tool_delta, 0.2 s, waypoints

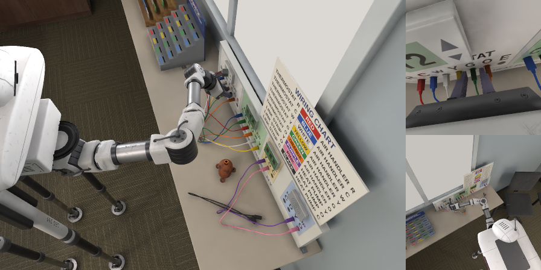R 109 970 822, 64 74 21, 31 0 -95, 28. Base. Camera 1850, 0 85 53, 100 0 0

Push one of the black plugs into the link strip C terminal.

R504502486500500500491 B500500500
